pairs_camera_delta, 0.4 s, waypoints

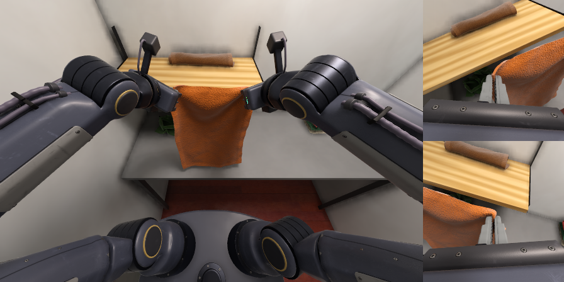R 117 -143 416, -14 -31 94, 93 -36 2, 4. L -116 -144 416, 18 -31 94, 87 49 0, 4. Base. Head 0 52. Camera 1468, 0 -61 -79

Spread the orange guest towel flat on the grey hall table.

R: position x=-1 y=+0 z=+0 rotation rx=+0.0 ry=+0.2 rz=-0.2 grip=-4 | L: position x=-1 y=+0 z=+0 rotation rx=+0.0 ry=+0.1 rz=-0.2 grip=-4 | base forward=+0 left=-40 turn_left=+0.0 | head pan=+0.2 tilt=-0.1
